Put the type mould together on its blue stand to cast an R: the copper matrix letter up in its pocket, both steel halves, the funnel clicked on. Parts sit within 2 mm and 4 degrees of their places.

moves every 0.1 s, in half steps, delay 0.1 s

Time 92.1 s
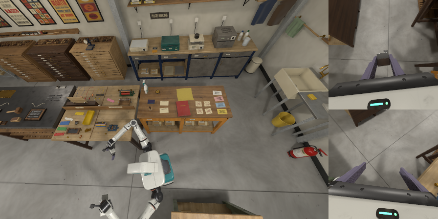C560 R312857301461586466435500576128e393799380 L341817195450586493486500599044e422797153

B557500502
B555500502
B553500502
B550500502
B548500502
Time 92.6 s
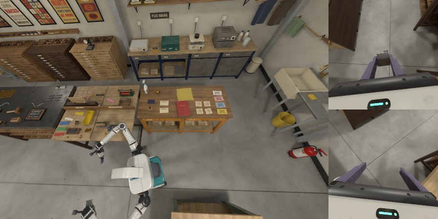C560 R282857292461586466434500575128e362799371 L312817186450586492485500599044e393797144

B545500502
B542500502
B539500502
B537500501
B534500501
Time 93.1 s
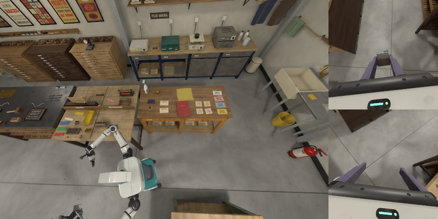C560 R261857284461586466433500575128e338799363 L292817179450586492484500599044e370797137

B530500501
B527500501
B524500501
B521500501
B517500501
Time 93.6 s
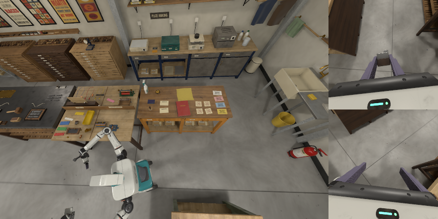C560 R244857279462586465433500574128e322799358 L275817173450586492484500599044e355797132

B514500501
B511500500
B508500500
hold
B502500499
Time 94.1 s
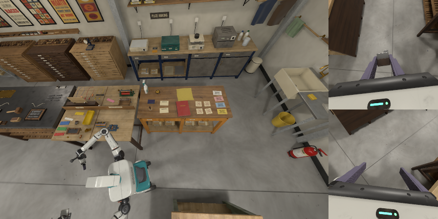C560 R238857277462586465433500574128e315799356 L269817171450586492484500599044e348797130

B506500493
B512500485
B520500477
R499502502 B527500469
L499498502 B533499462
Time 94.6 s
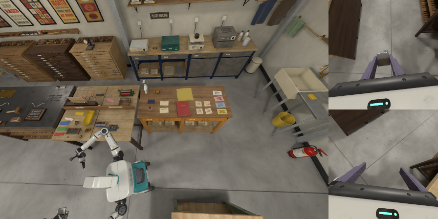C560 R234857282460585467437500578128e315799357 L260817175449586494489500599044e339797130

B539498455
B544498448
B549497442
R500500502 B554497436
L499498502 B558496431
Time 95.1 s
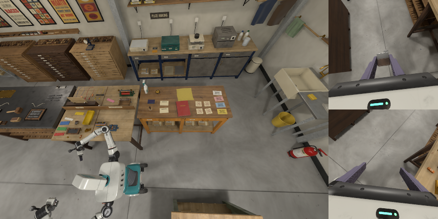C560 R222857303455585475451500587128e315800363 L229817193449586503506500600044e297797135

B561496427
B564496424
B567495422
B568495420
B569495418
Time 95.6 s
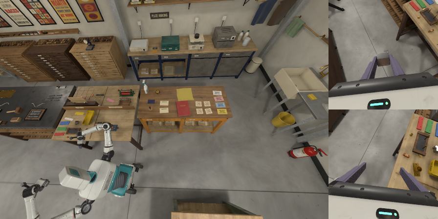C560 R210857344449585490480500598128e317800372 L183817237453586519536500593044e236797158

R502500501 B569495418
L502496501 B569494419
B567495421
B565495423
B563496426
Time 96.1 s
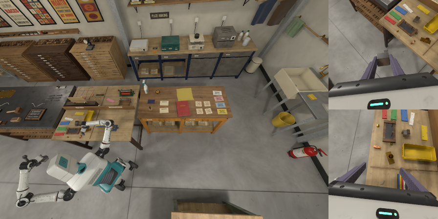C560 R212857387448586506511500599128e322800381 L153817294461586532563500577044e179797202

B560496429
B555496434
B551497439
B546498445
R500500498 L501496496 B541498452
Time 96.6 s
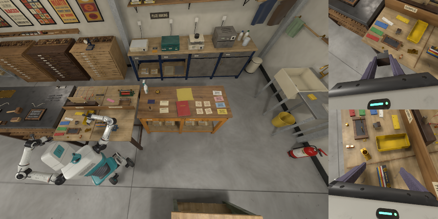C560 R223857420452585519536500593128e328800386 L143817345470586541581500559044e143797252

B535499459
B529499466
R500498498 B522499473
L501496496 B516500481
B509500489
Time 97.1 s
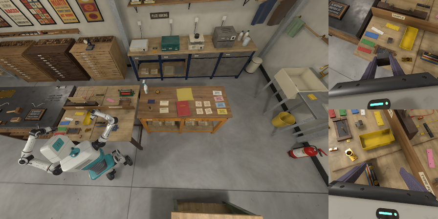C560 R232857436455586525549500587128e332800389 L142817373476586545588500547044e129797283

B503500495
R500498498 B500500492
L501496498 B501500482
B503500470
R502500501 L503498503 B504500459
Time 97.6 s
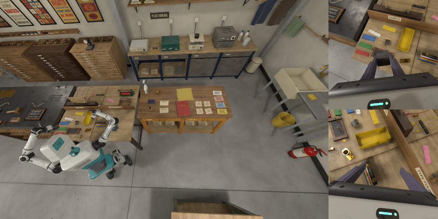C560 R236857438456586527552500585128e334799387 L144817377478586546590500544044e127797290

B504500449
R504500499 B504500441
B505500435
R502500500 B506500429
L502498501 B506500425
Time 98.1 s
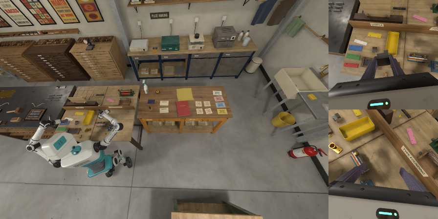C560 R269857439463585536570500571128e351800370 L166817401489586550597500522044e129797316

B506499423
B506499423
B506500424
B505500427
B505500432
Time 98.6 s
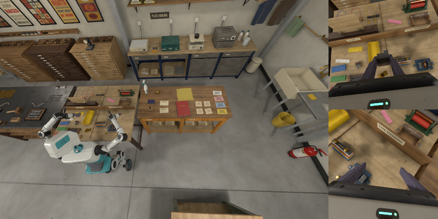C560 R310857429475585545588500548128e368800339 L200817423503586551600500493044e140796353

L500496498 B505499438
B504499445
L498498499 B503500454
B503500464
B502500474
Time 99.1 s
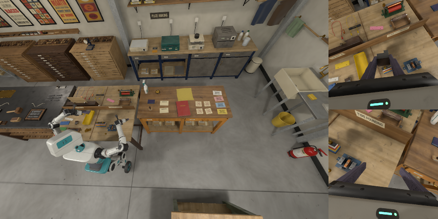C560 R337857414485585550596500528128e375800313 L228817432514586549596500472044e156797378

R499500502 L498496500 B501500485
R496500501 L498496499
hold
hold
hold
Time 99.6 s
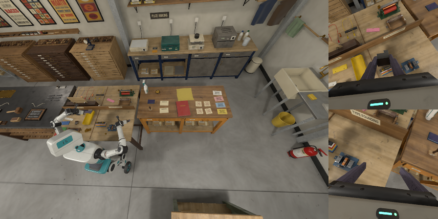C560 R341857412487586550597500525128e375799307 L233817433516586548595500469044e160797383

R502500500
hold
hold
L510512491500510500500
L523528484500520500500
L532542480500528500500
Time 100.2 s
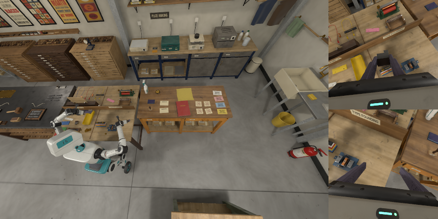C560 R341857412487586550597500525128e375799307 L234818432517586548594500466044e159797383

L537548475500532500500
L539554472500536500500
L541554472500536500500
L541554472500536500500
L540554470500536500500
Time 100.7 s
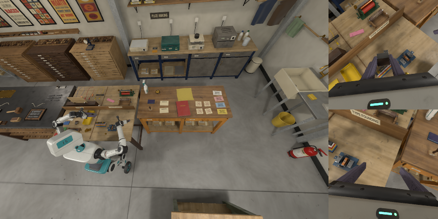C560 R341857412487586550597500525128e375799307 L244833426531586541579500439044e156806386

L538554471500536498500
L539554472500536498500
L539554472500536500500
L540556470500538500500
L540554470500538500500
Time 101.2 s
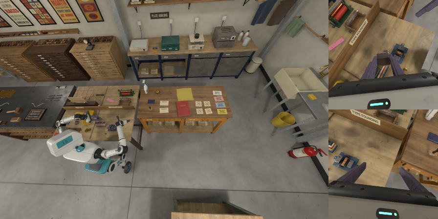C560 R341857412487586550597500525128e375799307 L255848418543586528554500416044e156816390

L538554469500536500500e513526511
L536554469500536500500
L536554471500536500500
L536554471500536500500
L534554471500534500500
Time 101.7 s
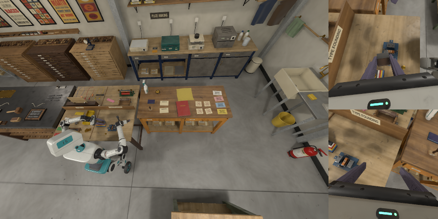C560 R341857412487586550597500525128e375799307 L265863411549586513524500403044e160825393

L529556477500528500500
L521556483500520500500
L510552489500512498500
L501542498
L500522500
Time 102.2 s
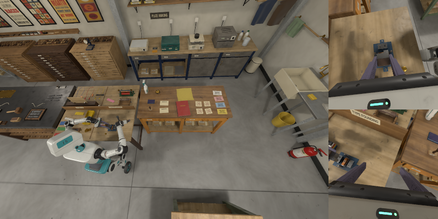C560 R341857412487586550597500525128e375799307 L273880405551586499498500400044e165834396

hold
hold
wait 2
L502500500
L506502499
L506504499
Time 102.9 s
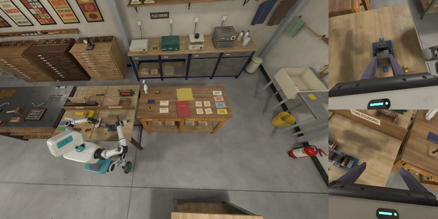C560 R341857412487586550597500525128e375799307 L273884405551586499497500400044e165836396

L506502501500498500500
L504504499
L502506500500500500500
L500508500
L500506500
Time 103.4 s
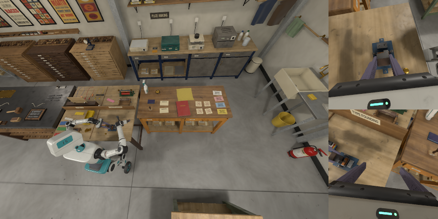C560 R341857412487586550597500525128e375799307 L274886405550586499498500400044e166837396

L500506500
L498508499
L498508499
L498506500
L498506500
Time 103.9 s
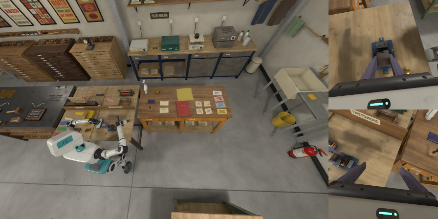C560 R341857412487586550597500525128e375799307 L275888404551586499498500400044e166838396

L498506500
L498504499
hold
hold
L500498500500500500500
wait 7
L500500500500500500510
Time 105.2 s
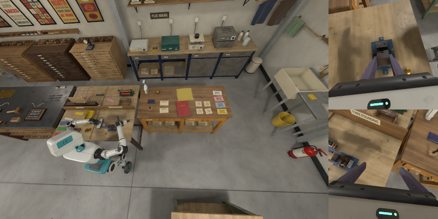C560 R341857412487586550597500525128e375799307 L275889405551586499498500400044e166839396

L500500500500500500509
hold
hold
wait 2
L498496500
L496474499500500502500
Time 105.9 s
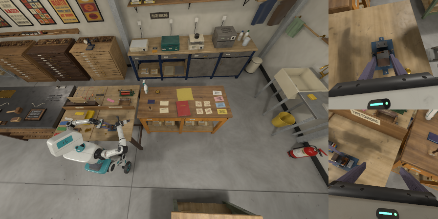C560 R341857412487586550597500525128e375799307 L275889405551586499498500400053e166839396

L494452499500500502515
L484444502500496500500
L464450506500488500500
L431468512500478500500
L406488518498468500500
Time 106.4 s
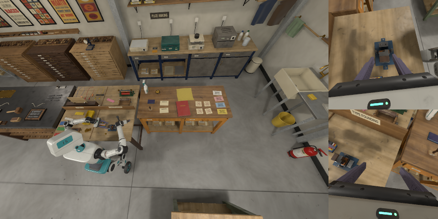C560 R341857412487586550597500525128e375799307 L269877405551586503504501400068e163834395

L394496521498464500500
L392496519500464500500
L392496519500464502500
L392496519500464502500e421494432
L390496520500464500500e429492426
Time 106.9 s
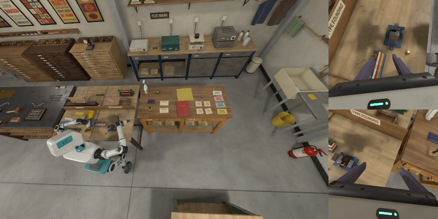C560 R341857411487585550597500525128e375799307 L239876411547586519538500407068e139833381

L390496520498464500500
L390498520499464502500
L390500520499464502500
L389500518500464502500
L389500518500462502500
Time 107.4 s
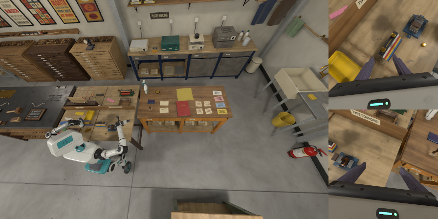C560 R341857412487585550597500525128e375800307 L209875416537586534567500426068e121834360

L389502518500462500500
L389506518498464500500
L387506518499464502500
L387506518500464502500
L389506518500464502500
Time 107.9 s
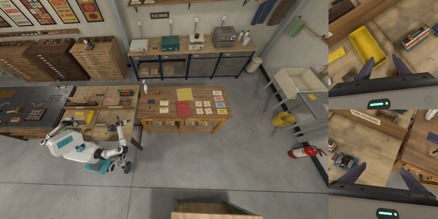C560 R341857412487586550597500525128e375800307 L178876421523587544589500454068e113835339

L387508518500462502500
L387508516500462500500
L388508514500464500500
L393506515500464502500e497502478
L401506515500466502500e497506486
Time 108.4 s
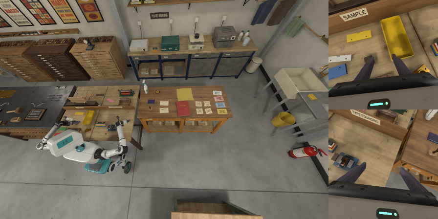C560 R341857411487586550597500525128e375800307 L147878425507587550599500487068e111834326

L420504510500474502500
L446504506500482502500
L474502504
L492500502500498500500
hold
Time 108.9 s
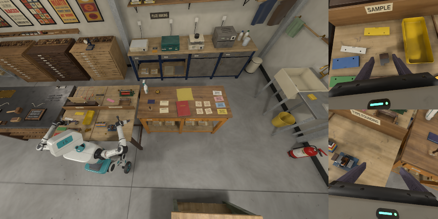C560 R341857411487586550597500525128e375799307 L131879427497586550600501504068e111835323

hold
L501518504
L502538510
L503548514
L503550514
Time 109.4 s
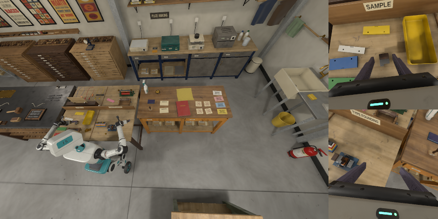C560 R341857411487586550597500525128e375799307 L131884429497587550600500504068e111835324

L501546512
L500538508
L499528504
L500522500
L502512500
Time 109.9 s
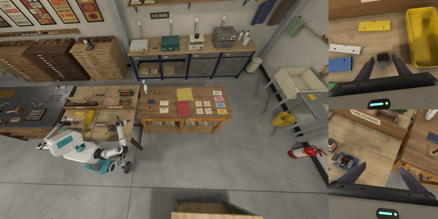C560 R341857412487586550597500525128e375799307 L132895431497587550600500504068e111834326

hold
L500500500
L500500500500500500464
hold
hold
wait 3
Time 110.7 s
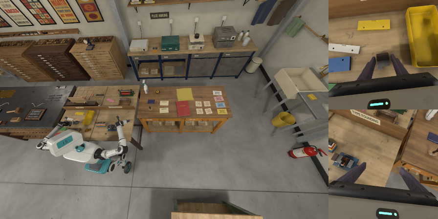C560 R341857411487586550597500525128e375799307 L132896431497587550600500504046e111834326

L500496500
L500476500
L500452500
L500426498
L501414494
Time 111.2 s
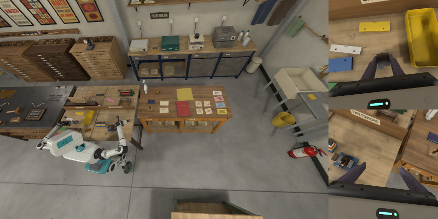C560 R341857412487586550597500525128e375799307 L132891431498587550600500504044e111834326

L501424494
L501444496
L502470500
L502488500
hold
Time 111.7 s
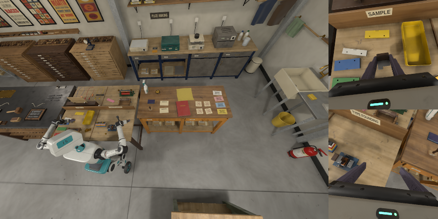C560 R341857412487586550597500525128e375799307 L132875430498587550600500504044e111834327

hold
L528492496502508500500
L560486492502518500500
L586480488500526500500
L602478487500530500500
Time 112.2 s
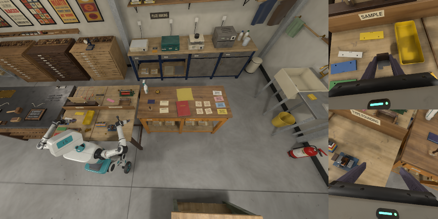C560 R341857412487586550597500525128e375799307 L140873429502586550600500496044e111834327

L611484484500532500500
L613488484500532500500
L613490484500532500500
L611492482500532500500
L611496482500532498500
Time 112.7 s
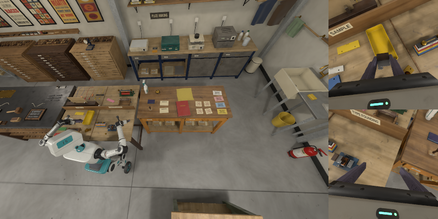C560 R341857412487586550597500525128e375799307 L171870425516587547594501466044e112834337

L611496482501532498500e519496555
Re498496500 L611498482502534500500e520492561
L613498482500534500500e529490569
L613496482500532500500e534494574
L610496480500532498500e539490571
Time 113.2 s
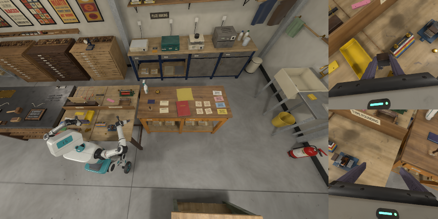C560 R341857411487586550597500525128e375799307 L198870420529587541581501441044e118833354

L608496481500532498500
L609496483502532500500
L610498480502532500500
L610498480500532498500
L608496481500532498500
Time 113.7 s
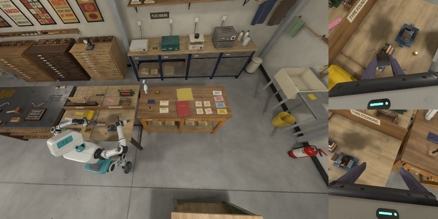C560 R341857412487586550597500525128e375799307 L229870415540587530559501419044e132831375

L608496481501532498500
L608498481502532500500e583494555
L608500481500532500500e588494549
L608502481500532498500e586500542
L606506479501532498500e590500534
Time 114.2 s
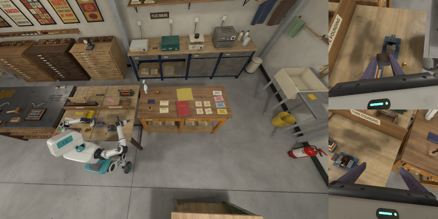C560 R341857412487586550597500525128e375799307 L262870409547587515529500404044e155830392

L606510479502532500500
L602516480500532500500
L585526484500526498500
L561534490501518498500
L532540497501510498500
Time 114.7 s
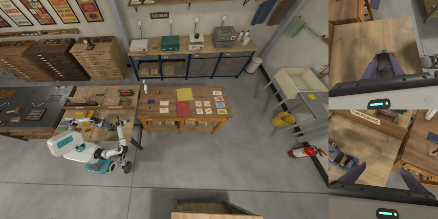C560 R341857412487586550597500525128e375799307 L289876404550587501501500400044e180832399

L510540500
L498526500
hold
hold
hold
L496498501
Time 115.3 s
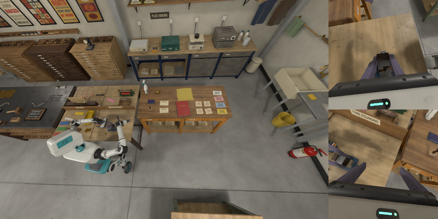C560 R341857412487586550597500525128e375799307 L292883404550586500498501400044e183836399

L494500499
L492502500498500500500
L490504500
L492504500
L496506499
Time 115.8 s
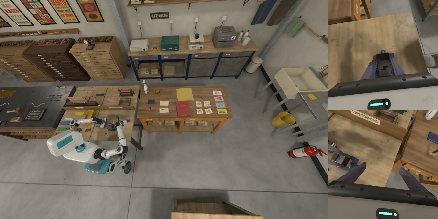C560 R341857412487586550597500525128e375799307 L290884404550587499499500400044e182837399

L498508500
L500508500
L500506500
L500506500
L500506500
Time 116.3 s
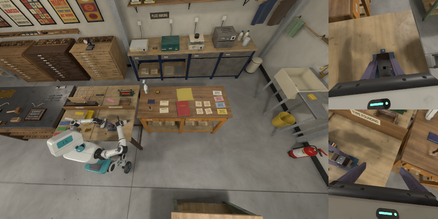C560 R341857412487586550597500525128e375799307 L289887404550587499499500400044e181838399

L500508500
L500508500
L500508500
hold
L498502499
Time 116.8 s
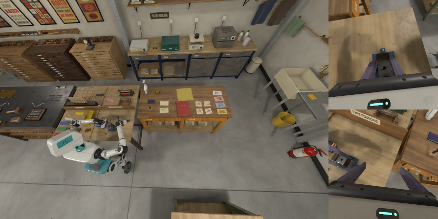C560 R341857412487586550597500525128e375799307 L290889404550586499499500400044e181840399

hold
hold
L500498500500500500500
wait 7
L500500500500500500510
L500500500500500500509
hold
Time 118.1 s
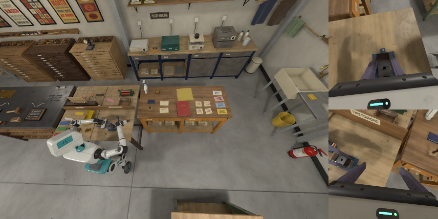C560 R341857412487586550597500525128e375799307 L290889404550586500499500400044e181840399

hold
L500494500
L498474499
L494454499498500500511
L482446500
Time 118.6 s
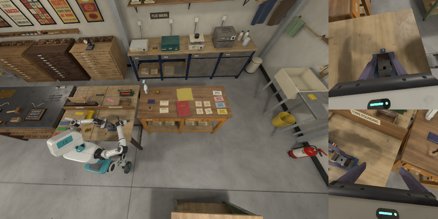C560 R341857412487586550597500525128e375799307 L290887404550586500499500400053e181839399

L463450498500498502500
L431468496500494502500
L404486494500490500500
L391494492498488500500
L389496491499490502500
